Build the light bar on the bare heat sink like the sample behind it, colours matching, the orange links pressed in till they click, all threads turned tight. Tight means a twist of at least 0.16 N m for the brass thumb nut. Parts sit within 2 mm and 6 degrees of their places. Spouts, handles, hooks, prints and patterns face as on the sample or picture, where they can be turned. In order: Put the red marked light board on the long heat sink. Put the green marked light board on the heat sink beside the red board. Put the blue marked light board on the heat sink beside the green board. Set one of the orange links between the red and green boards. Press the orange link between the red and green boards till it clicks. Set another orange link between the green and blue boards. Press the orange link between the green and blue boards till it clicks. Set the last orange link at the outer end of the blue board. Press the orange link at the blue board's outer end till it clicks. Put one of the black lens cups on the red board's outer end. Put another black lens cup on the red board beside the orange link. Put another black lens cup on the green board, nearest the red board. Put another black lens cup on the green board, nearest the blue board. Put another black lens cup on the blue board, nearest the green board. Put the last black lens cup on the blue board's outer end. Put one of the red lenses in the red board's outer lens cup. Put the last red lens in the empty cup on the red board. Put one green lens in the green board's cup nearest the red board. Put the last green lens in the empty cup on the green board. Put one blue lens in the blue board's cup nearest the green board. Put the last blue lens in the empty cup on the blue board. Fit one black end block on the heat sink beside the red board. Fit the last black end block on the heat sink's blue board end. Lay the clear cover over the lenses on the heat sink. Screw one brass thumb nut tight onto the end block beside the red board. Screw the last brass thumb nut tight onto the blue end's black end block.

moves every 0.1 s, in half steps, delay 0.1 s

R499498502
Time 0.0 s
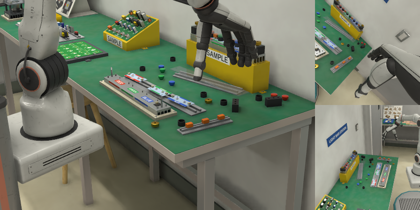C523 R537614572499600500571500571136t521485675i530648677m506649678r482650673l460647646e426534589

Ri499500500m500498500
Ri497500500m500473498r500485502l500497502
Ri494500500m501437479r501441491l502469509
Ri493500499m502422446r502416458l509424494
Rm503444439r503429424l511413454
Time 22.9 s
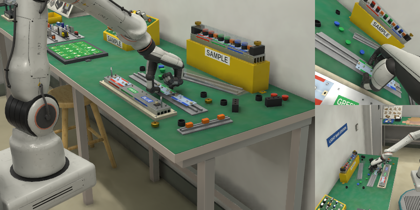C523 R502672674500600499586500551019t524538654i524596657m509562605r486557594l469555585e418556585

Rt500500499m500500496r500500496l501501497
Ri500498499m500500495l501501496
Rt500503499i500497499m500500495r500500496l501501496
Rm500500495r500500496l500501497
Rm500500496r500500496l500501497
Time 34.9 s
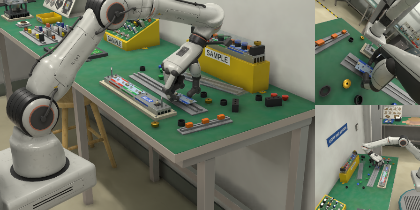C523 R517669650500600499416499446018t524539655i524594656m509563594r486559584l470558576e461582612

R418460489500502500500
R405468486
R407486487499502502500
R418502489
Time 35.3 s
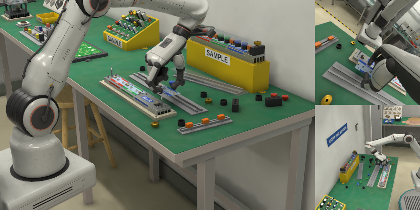C523 R501661648501600500415500447018t524539655i524594656m509563594r486559584l470558576e448571606

R442516491
R465520494500502503500
R485514496
hold
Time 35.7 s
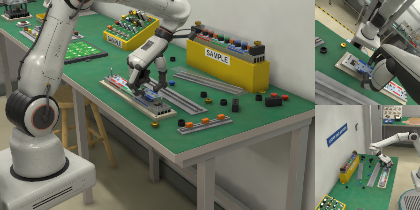C523 R488663646501600499415500448018t524539655i524594656m509563594r486559584l470558576e441565603

hold
hold
R498504499504500498500
R498510499505500496500
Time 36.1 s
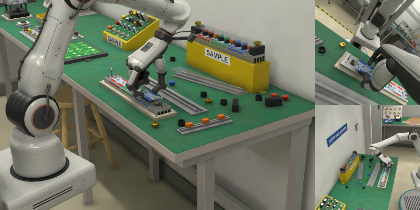C523 R487664646500600500415500448018t524539655i524594656m509563594r486559584l470558576e441565603

R497510498504500498500t500503499i500498500r499501499
R498508499
R498504499
hold
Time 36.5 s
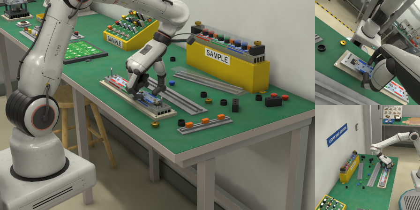C523 R487666646501600502415502448018t524539654i524594656m509563594r486559584l470558576e440565602

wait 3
R500500497t500501500i500499500
R500502497t500501500i500500501
Rt500499500i500501500
Rt500498500i500502500
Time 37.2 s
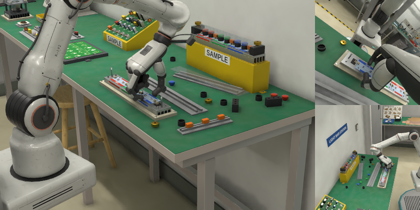C523 R487667646501600502415502448018t524539655i524594656m509563594r486559584l470558576e440565602

Rt500497500i500504500
Rt499497500
Rt500498500i499504501
Ri499504501
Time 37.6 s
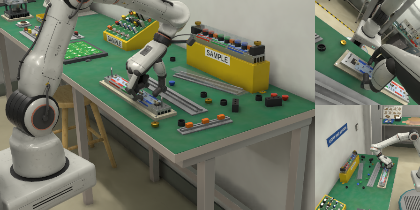C523 R487667646501600502415502448022t524536655i524596656m509563594r486559584l470558576e440565602

hold
Ri499504501
hold
hold
Ri499502502
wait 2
R498488499
R498472499501498498500
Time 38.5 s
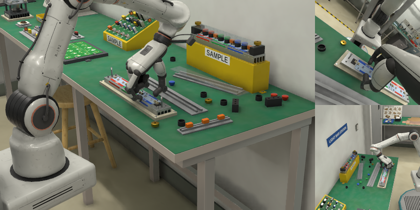C523 R487667646501600502415502448024t524535655i524598656m509563594r486559584l470558576e440565602

R502452494501492498500i500500499m500500503r500499502l500499502
R508440486501484498500t500503500m500499511r500498510l500498508
R516450475501474498500t501505500i501494499
R522468464498466499500i501489500l501499506
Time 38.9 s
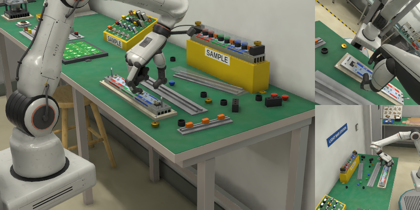C523 R488658645502600503418503443024t524536655i523600657m509562598r486558587l469556579e438563600

R524484458498464499500t500503500i501490500
R525492456498466499500i501495500
R527498455500464497500t500501500i500498500
R528500456500464497500t500502500
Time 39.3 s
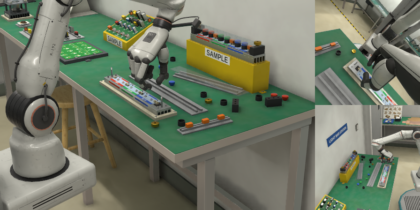C523 R493653637501600505435504424014t524540655i525590657m509561605r486557594l470555585e435561597

R528502456500464497500t500503500
R528504456500464497500t500501499i500497499
R528504453500464497500t501506498i502492497m500500497r500500497l500501497
R527506455500466497500t500500499i500498499m500501500r500499500l501500500
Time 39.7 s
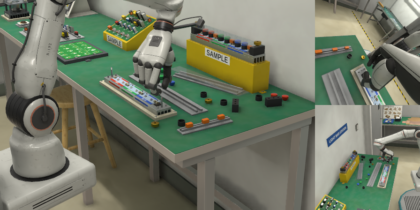C523 R499654627501600506459506409011t524543655i525589657m509561605r486557594l470555585e431559592

R527506455500466497500t500501501i500502501r500500501
R527506455501464498500l500500501
R528506456501464498500m500500501
R527506458500466497500
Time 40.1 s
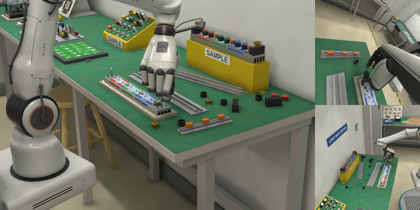C523 R505655618500600508484508402010t524544655i525588657m509562605r486557594l470555585e427557587

R528508456500464497500
R527508458501464498500
R525510456501464498500
R525512456500464497500
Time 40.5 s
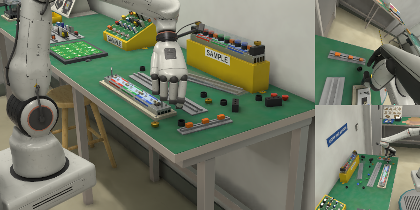C523 R511657609498600509511509401009t524544655i525589657m509562605r486557594l469556584e422556582

R527516458500466497500
R525520461501466498500
R518524469501472498500
R514522478501482498500
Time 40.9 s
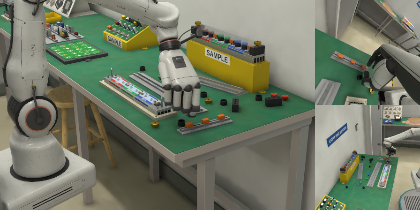C523 R517661600495599509537510408009t524544655i525589657m509562605r486557594l469556584e418555578

R506514489500492497500
R501504496
hold
R500498500
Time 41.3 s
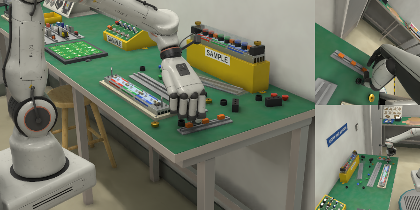C523 R519664597495599509545510411009t524544655i525589657m509562605r486557594l469556584e417555578

R500498500500500500500
hold
R498502499
R498510499
R500516500500502500500
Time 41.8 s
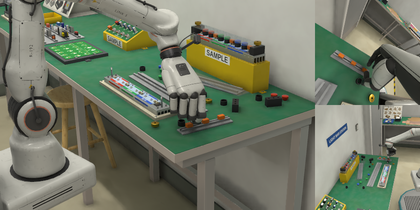C523 R519665597495599509545510411009t524544655i525589657m509562605r486557594l469556584e417555578

R500522500
R498522499
R498516499
R498508499t500506500i500495500
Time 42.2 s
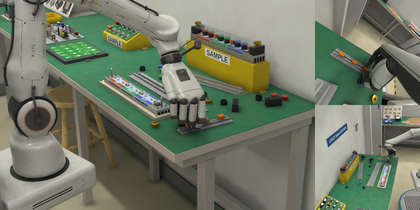C523 R519669597495599509544510411009t524544655i525589657m509562605r486557594l469556584e419555579

R500502500
R500502500i500494500
Rt500503500i501494500
Ri501494500
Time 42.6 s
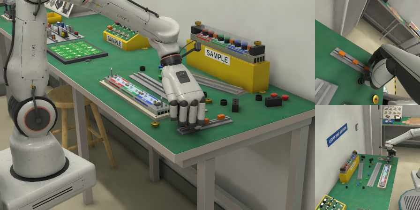C523 R519670597495599509544510411001t525550655i525583657m509562605r486557594l469556584e420555579

Rt500498499i500499499
Rt500501498i500498497m500500498r500500498l501500499
Rt501504497i501496497m500499495r500500496l501501496
Rr500500496
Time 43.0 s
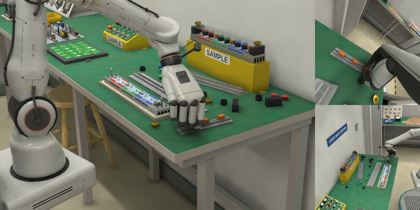C523 R519670597495599509544510411001t524549654i526581656m509562604r486557593l470556584e420555579

Rt501506498i501495498m500500495r500500496l501501496
Rm500500495r500500496l501501497
R499500502i500495498r500500496l501501497
Rm500500496r500501496l500501497
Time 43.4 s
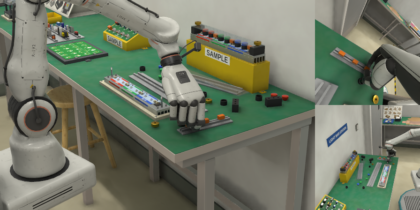C523 R519670597495599509544510411000t525551654i526581656m509562597r486557588l470557579e420555579

Ri501494498m500500496r500501496l500501497
hold
Rm500501496r500501496l500501497
R500498500
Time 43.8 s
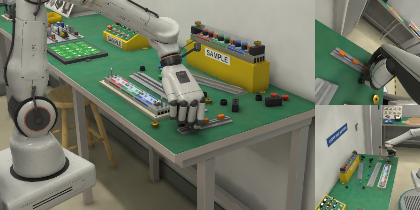C523 R519670597495600509544510411000t525551654i526581657m509561593r486558583l470559575e420555579

R500486500
R499470502500496500500m500502498r499502498l500500499
R495452516500488500500
R494446535500478500500
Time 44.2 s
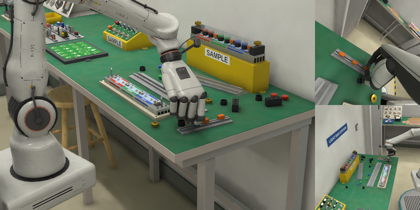C523 R518666598495599509546510412000t525551654i526581657m509564590r486560580l469559573e418555578

R492458554500470500500
R489476567499466502500
R487490573499464502500
R487496573500464500500
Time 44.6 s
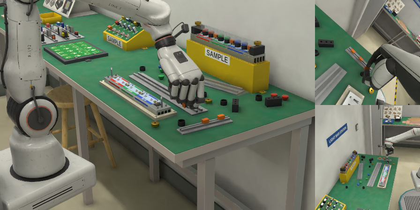C523 R517658610493600506565509425000t525551654i526580657m509564589r486560580l469559573e414555577

R485498574503464500500
R483500572503464500500
R479500572502462501500
R474500571503462502500
